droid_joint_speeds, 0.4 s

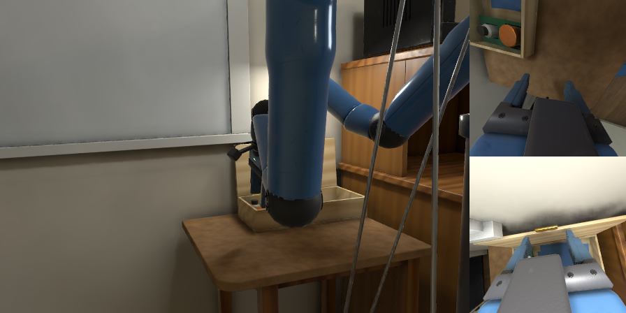R joints -15 38 85 -9 -89 12, 731 -77 996, 59 0 -81, 0 -100 0, 72. L joints -14 5 118 -3 -109 -78, 476 133 857, 23 0 -97, -97 1 -23, 72. Torso joints 629. Base. Camera -437 484 1107, 95 -29 -14, -30 -95 -3

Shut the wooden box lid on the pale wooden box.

[0.03, 0.12, -0.31, 0.01, 0.19, 0.00, 0.23, 0.00, 0.00, 0.01, 0.00, 0.00, 0.00, 0.23, 0.000, 0.000, 0.000, 0.000]
